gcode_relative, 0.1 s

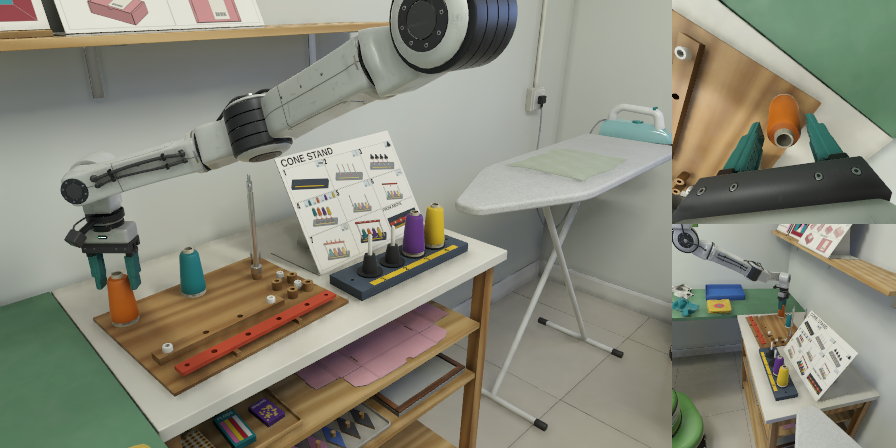R 981 -24 898, 0 0 -100, 93 37 0, 59. Base. Camera 176 641 1396, 40 -84 -38, -91 -42 -2

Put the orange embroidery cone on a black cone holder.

G91 G1 X-0.2 Y-0.1 Z-0.9
